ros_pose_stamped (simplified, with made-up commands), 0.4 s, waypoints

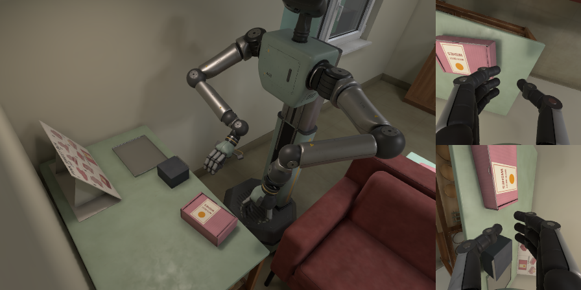R 517 75 930, 79 23 -57, 55 15 82, 21, tips 0 -20 145, 23 19 147, 0 18 147, -23 18 146. L 531 375 959, 23 -7 -97, -25 96 -13, 30, tips 0 25 145, 23 -23 147, 0 -23 146, -23 -23 147. Base. Camera 1029 762 1824, -46 -60 -65, -82 56 7
right_pose: {position: {x: 0.5174, y: 0.0755, z: 0.9297}, orientation: {x: 0.537, y: 0.706, z: 0.371, w: 0.275}}
right_gripper: {position: 0.0207}
right_thumb: {thumb_x: 0.0000, thumb_y: -0.0202, thumb_z: 0.1451}
right_index: {index_x: 0.0230, index_y: 0.0185, index_z: 0.1465}
right_middle: {middle_x: 0.0000, middle_y: 0.0182, middle_z: 0.1469}
right_ring: {ring_x: -0.0230, ring_y: 0.0182, ring_z: 0.1463}
left_pose: {position: {x: 0.5314, y: 0.3750, z: 0.9592}, orientation: {x: -0.134, y: 0.984, z: -0.051, w: 0.109}}
left_gripper: {position: 0.0296}
left_thumb: {thumb_x: 0.0000, thumb_y: 0.0247, thumb_z: 0.1453}
left_index: {index_x: 0.0230, index_y: -0.0227, index_z: 0.1468}
left_middle: {middle_x: 0.0000, middle_y: -0.0226, middle_z: 0.1465}
left_ring: {ring_x: -0.0230, ring_y: -0.0231, ring_z: 0.1468}
base: {forward: 0.0000, left: 0.0000, turn_left: 0.000}

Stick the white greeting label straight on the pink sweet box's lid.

right_pose: {position: {x: 0.5184, y: 0.0752, z: 0.9291}, orientation: {x: 0.537, y: 0.706, z: 0.371, w: 0.275}}
right_gripper: {position: 0.0204}
right_thumb: {thumb_x: 0.0000, thumb_y: -0.0207, thumb_z: 0.1452}
right_index: {index_x: 0.0230, index_y: 0.0187, index_z: 0.1465}
right_middle: {middle_x: 0.0000, middle_y: 0.0176, middle_z: 0.1461}
right_ring: {ring_x: -0.0230, ring_y: 0.0184, ring_z: 0.1462}
left_pose: {position: {x: 0.5324, y: 0.3743, z: 0.9584}, orientation: {x: -0.134, y: 0.984, z: -0.051, w: 0.107}}
left_gripper: {position: 0.0306}
left_thumb: {thumb_x: 0.0000, thumb_y: 0.0246, thumb_z: 0.1453}
left_index: {index_x: 0.0230, index_y: -0.0225, index_z: 0.1471}
left_middle: {middle_x: 0.0000, middle_y: -0.0229, middle_z: 0.1471}
left_ring: {ring_x: -0.0230, ring_y: -0.0232, ring_z: 0.1467}
base: {forward: 0.0003, left: 0.0001, turn_left: 0.000}
